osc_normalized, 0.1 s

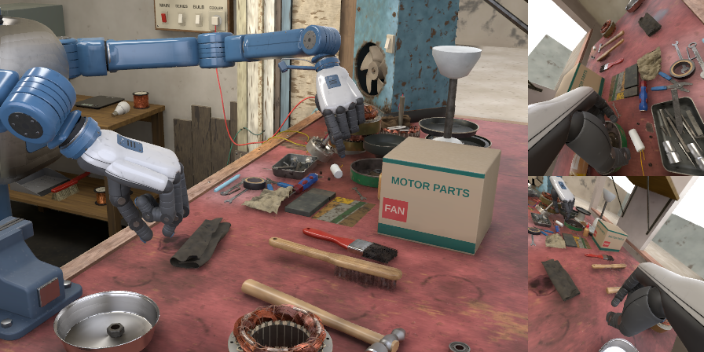R 771 -560 1024, 3 18 -98, 88 47 11, 3, tips 21 49 176, 22 85 178, 9 62 106, -14 58 93, -31 55 85. L 940 161 971, 18 15 -97, -38 92 8, 41, tips 21 -24 177, 21 -110 178, 9 -62 106, -14 -57 94, -30 -55 85. Camera 1199 -1400 1452, -27 90 -34, 96 28 0

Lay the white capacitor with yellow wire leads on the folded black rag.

[0.000, 0.000, 0.000, 0.000, 0.000, 0.000, 0.96, 0.000, 0.000, 0.000, 0.000, 0.000, 0.000, 0.000, 0.000, 0.000, 0.000, 0.000, 0.000, 0.000, 0.000, 0.000, 0.000, 0.023, -0.052, -0.009, -0.016, 0.001, 0.39, 0.000, 0.000, 0.000, 0.000, 0.000, 0.000, 0.000, 0.000, 0.000, 0.000, 0.000, 0.000, 0.000, 0.000, 0.000]
